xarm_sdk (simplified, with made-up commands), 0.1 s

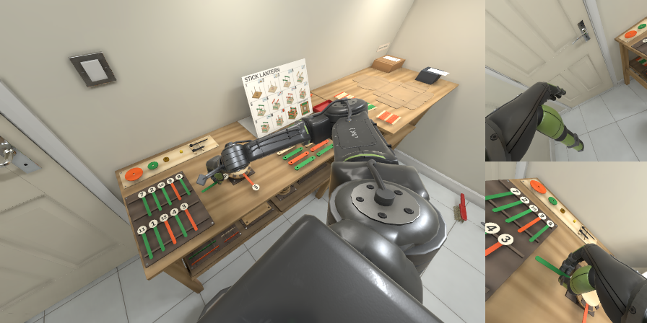R 443 -245 55, -2 -3 -100, 100 -1 -2, 4, tips 15 38 124, 23 57 125, 7 57 125, -10 43 56, -22 42 51. L 324 493 344, 0 0 -100, -100 0 0, 96, tips 15 12 123, 21 -106 124, 4 -106 125, -13 -107 122, -28 -104 102. Base. Head -41 48. Camera 80 -51 606, 50 -44 -74, -66 -75 0
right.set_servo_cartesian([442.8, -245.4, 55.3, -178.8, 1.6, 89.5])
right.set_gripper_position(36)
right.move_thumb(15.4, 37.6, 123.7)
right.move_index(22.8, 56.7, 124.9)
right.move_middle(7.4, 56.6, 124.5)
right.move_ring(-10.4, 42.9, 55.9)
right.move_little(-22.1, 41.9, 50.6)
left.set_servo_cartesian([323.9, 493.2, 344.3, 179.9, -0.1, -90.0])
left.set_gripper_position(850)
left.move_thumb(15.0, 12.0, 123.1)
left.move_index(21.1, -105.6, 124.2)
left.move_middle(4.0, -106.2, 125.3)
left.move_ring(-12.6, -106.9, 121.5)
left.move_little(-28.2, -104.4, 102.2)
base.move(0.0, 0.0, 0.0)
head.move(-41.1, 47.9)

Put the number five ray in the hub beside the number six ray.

right.set_servo_cartesian([414.2, -308.6, 53.8, -179.5, 3.3, 70.8])
right.set_gripper_position(0)
right.move_thumb(18.3, 63.2, 112.3)
right.move_index(20.6, 42.6, 119.0)
right.move_middle(5.2, 45.6, 118.5)
right.move_ring(-10.4, 43.0, 55.6)
right.move_little(-21.7, 41.9, 50.5)
left.set_servo_cartesian([323.9, 493.2, 344.2, 179.9, -0.1, -90.0])
base.move(0.0, -0.1, 0.0)
